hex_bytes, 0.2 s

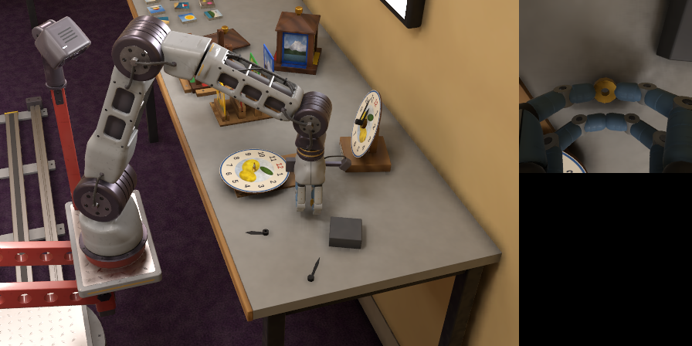R 120 1120 1276, 1 100 0, 0 0 -100, 18, tips 18 -17 130, 18 17 130, -18 6 130, -18 -6 129. Camera 1132, 1 63 78, 100 -1 0

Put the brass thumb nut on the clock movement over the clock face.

7B078E7647FF80F380F9E800800800800800800800800800800800800
